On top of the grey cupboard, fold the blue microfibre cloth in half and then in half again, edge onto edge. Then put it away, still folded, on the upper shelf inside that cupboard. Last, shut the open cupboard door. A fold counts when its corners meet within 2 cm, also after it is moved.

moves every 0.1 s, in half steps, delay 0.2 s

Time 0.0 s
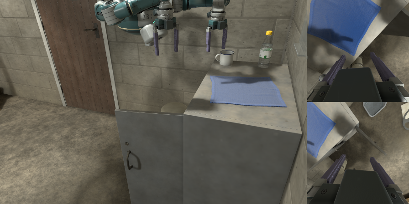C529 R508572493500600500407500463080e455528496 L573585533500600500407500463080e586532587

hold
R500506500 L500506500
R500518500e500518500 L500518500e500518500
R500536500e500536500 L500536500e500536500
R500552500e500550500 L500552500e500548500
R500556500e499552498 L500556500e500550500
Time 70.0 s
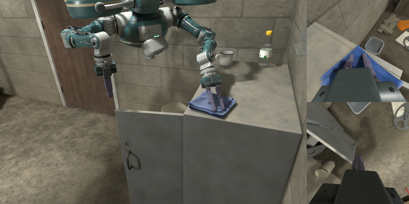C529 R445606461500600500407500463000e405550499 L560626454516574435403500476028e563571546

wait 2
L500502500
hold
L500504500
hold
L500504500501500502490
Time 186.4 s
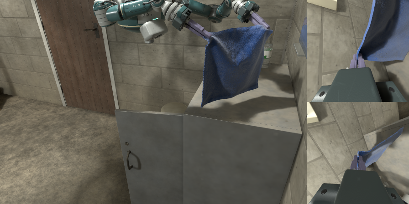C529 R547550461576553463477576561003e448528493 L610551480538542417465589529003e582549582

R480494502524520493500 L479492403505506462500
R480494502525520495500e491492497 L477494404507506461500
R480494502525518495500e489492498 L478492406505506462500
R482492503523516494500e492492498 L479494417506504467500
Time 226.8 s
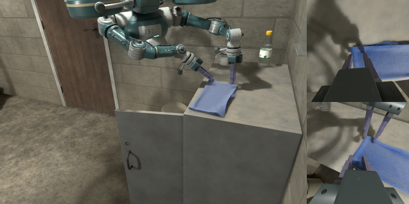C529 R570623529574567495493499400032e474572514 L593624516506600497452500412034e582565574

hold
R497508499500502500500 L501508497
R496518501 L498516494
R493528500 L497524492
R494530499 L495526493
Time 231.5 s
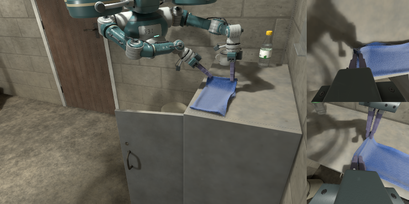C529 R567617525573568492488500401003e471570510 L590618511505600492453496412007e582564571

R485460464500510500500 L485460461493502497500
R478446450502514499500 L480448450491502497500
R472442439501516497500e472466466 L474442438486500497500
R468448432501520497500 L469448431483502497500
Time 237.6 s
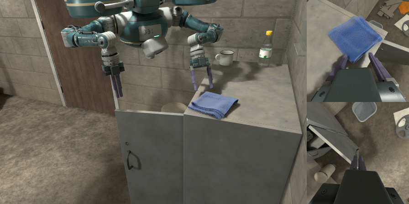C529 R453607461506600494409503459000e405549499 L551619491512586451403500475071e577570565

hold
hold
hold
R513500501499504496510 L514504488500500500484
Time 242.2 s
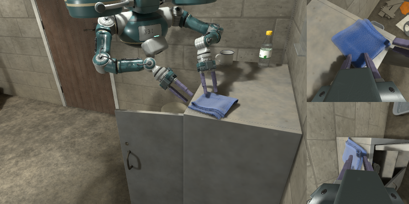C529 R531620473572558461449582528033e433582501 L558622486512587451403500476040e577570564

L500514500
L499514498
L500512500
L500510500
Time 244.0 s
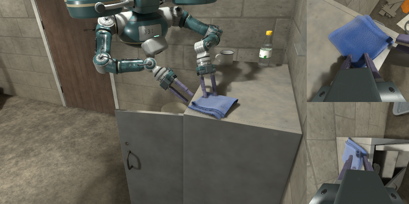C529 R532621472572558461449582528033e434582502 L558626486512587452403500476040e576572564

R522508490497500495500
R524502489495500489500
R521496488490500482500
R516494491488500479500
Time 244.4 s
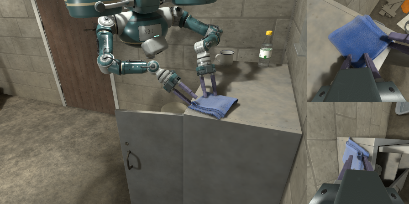C529 R537623470573555460451583526033e438583502 L558626486512587452403500476040e576572564

R508494494491500484500
hold
hold
R500500500499500498500
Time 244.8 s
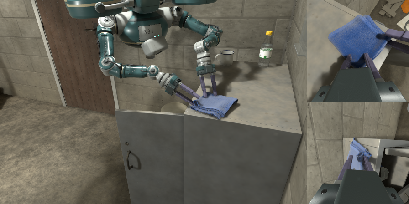C529 R539622469579545458461590521033e438587506 L558626486512587452403500476040e576572564

hold
hold
hold
R503494498495500493500
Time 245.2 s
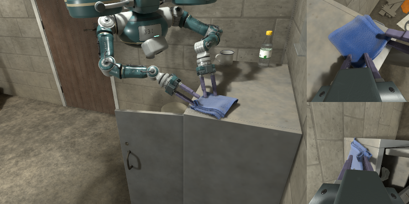C529 R539622469579544457462590521033e438588506 L558626486512587452403500476040e576572564

R508488497491500484500
R513486494488500479500
R518490490489500481500
R521492488490500482500
R519494489493500486500
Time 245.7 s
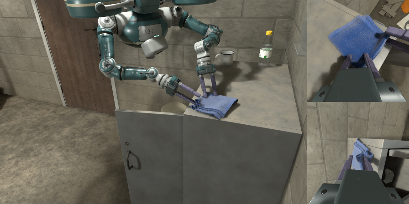C529 R541620468583535456469594517033e438591510 L558626486512587452403500476040e576572564

R511498495
hold
hold
hold
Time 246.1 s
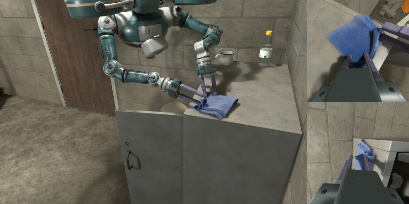C529 R544619466585525454478597512033e442595514 L558626486512587452403500476040e576572564

R497500502502500506500
R492500503507500514504
R488502504511500519500
R486502507513500523505
R487504509511500524500e495458462
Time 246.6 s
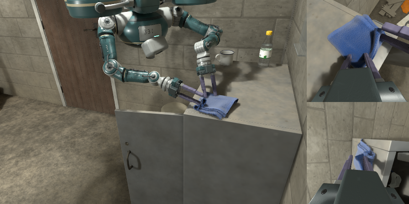C529 R543619467584529455475596513033e441593512 L558626486512587452403500476040e576572564

R487502506510500522500e498458465
R491502504e500474478
R495502503503500505500e500490493
hold
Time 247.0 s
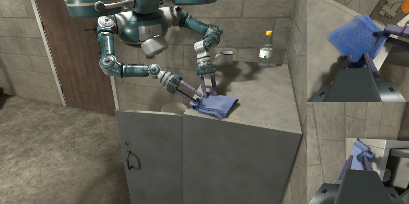C529 R541619468579544457461590520033e440586505 L558626486512587452403500476040e576572564

hold
hold
hold
hold
R503502498508500512500
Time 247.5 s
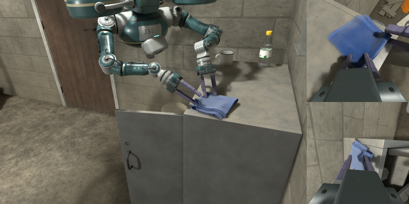C529 R540619468578547458459588522038e439584504 L558626486512587452403500476040e576572564

R507504495514500524500
R508502494517500532500
R506504498516500530500
R503502501512500521500
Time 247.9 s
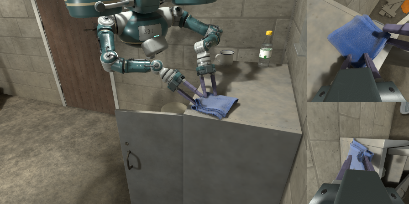C529 R541620468573556461450583527038e442580501 L558626486512587452403500476040e576572564

hold
hold
R498500501500500500486
hold
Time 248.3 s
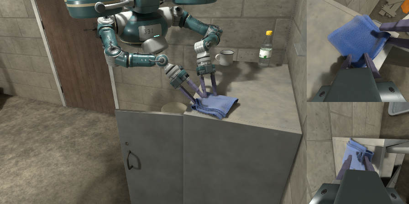C529 R542620468565567465441574532038e448573499 L558626486512587452403500476040e576572564

hold
hold
hold
hold
hold
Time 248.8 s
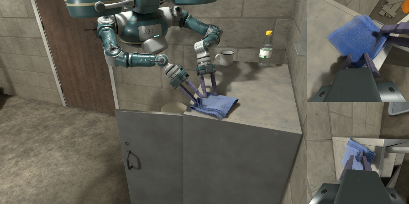C529 R542620468565567465441574532024e448573499 L558626486512587452403500476040e576572564

hold
R500502500500500500490
R496506501502500503490
R495510503505500507490
R493508505
R493508505
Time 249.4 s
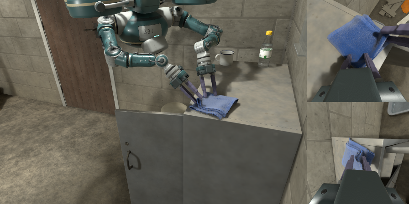C529 R541621468565568465440573533024e448573499 L558626486512587452403500476040e576572564

R492508503500500500492
R492508503500500500493
hold
hold
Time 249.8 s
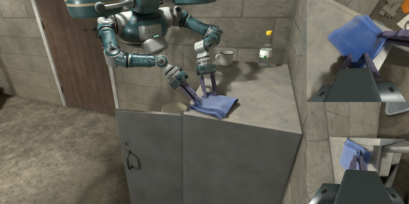C529 R540622468563569466439572533006e448573499 L558626486512587452403500476040e576572564

hold
L502486503500500500503
R500500500500500500490 L505470507500500500506
L512448514499496503500
L523432518498492508509
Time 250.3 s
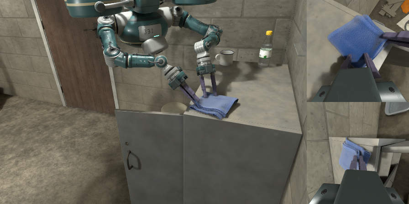C529 R539623469563570466439572533006e447574499 L558626486512587452403500476040e576572564

L538430523496484512500
R501498502 L548438523497476517503
R501496502494498499500 L551446521496472519500
R501490502488494496500 L554448518498472521503
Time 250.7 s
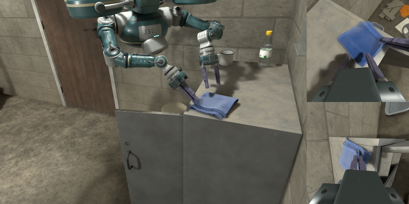C529 R540623469563569466439572533005e447574499 L562614489511587451404496471049e580567568

R501484502481488494500 L554448518496472519500
R501478504474484491500 L555448516496470519500
R502476506470482489500e472508498 L550450509498470521500
R501474509468482488500e473508499 L547452501499470520504
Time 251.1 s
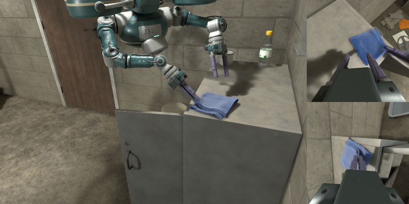C529 R540621469566566464440575526005e445575499 L573603493509587451413483454055e583562575

R503470508468482488500 L544454494501472519500
R504472509467482491500 L539458490501474516500
R504472509467484494500 L530468491502478513500
R506472513465484495500 L520478494501484509500
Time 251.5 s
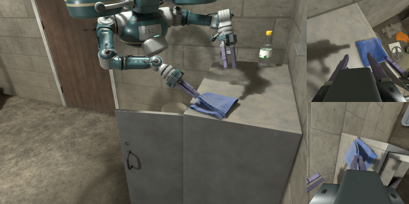C529 R540616470575553460443582503005e440576499 L582594494506587452427471438059e584558576

R509472513464486498500 L510488498501492504500
R510474515464486498500
R511472516464484498500 L500500500500500500500
R509472516464484498500
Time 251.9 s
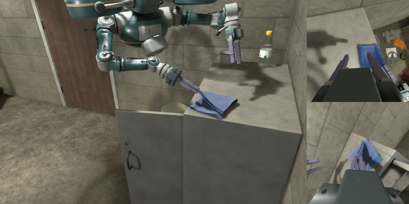C529 R541610472581541457447582478005e438579500 L586589493505588453437467430059e584556573

R509472516463486499500
R511472516463486499500e498502501
R514474520464486501500
R516476523464486501500
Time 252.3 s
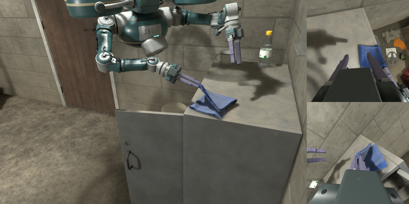C529 R543605476585530457451574454005e437581501 L586589493505588453437467430059e584556573

R517478525465488502500
R518480526463488503500
R520478525463490503500
R520480525463490503500
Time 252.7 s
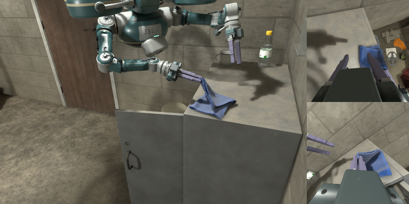C529 R546600480589520459456560434005e437581501 L586589493505588453437467430059e584556573

R521480527463488503500
R518482526462488505500e515492497
R519484528462490505500e518490495
R522486528463492506500e522492497
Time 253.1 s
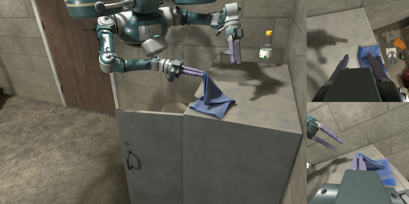C529 R550596485591512461460541418004e440582502 L586589493505588453437467430059e584556573

R524490527464492508500e524494500
R522492528467492508500e524492500
R518494522473494507500
R511498516480496506500
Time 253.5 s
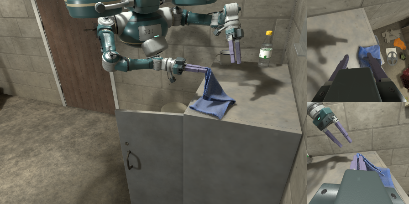C529 R554594490593507465464518408004e444580501 L586589493505588453437467430059e584556573

R506498508
hold
hold
R500500500499500498500
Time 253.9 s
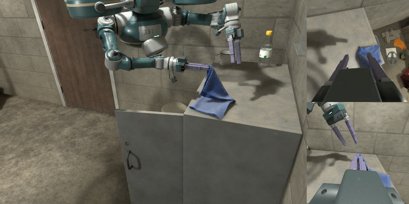C529 R556593494594506467467504406004e447579501 L586589493505588453437467430059e584556573

hold
hold
hold
hold
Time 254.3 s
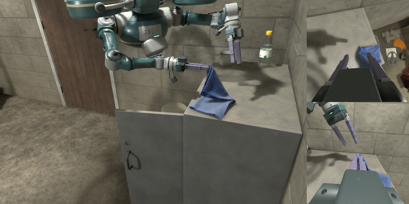C529 R556593494594505467467503406004e447579501 L586589493505588453437467430059e584556573

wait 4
L502500499
L510500500496500498500
R502500499 L521498502493498493500
R505496497499498503500 L538500505488496489500
R509490492499496506500 L551498504483494485500
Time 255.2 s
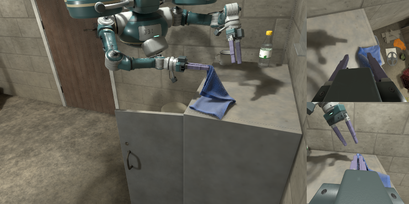C529 R556593494594505467467503406004e447579501 L588589493506587452436466430059e584556573

R517482483498494508500 L553500495480490485500
R523476477498494508500 L547498484481486486500
R525472473500492510500 L532500480486486490500
R525470473500492510500 L521498481491488494500
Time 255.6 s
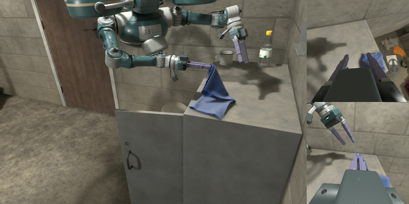C529 R559591492595508469469502405004e448576500 L596589493517581443437464431059e585557580

R526474475500492510500 L509500489
R527478476500492510500
R527482476501492509500
R527484476502494506500
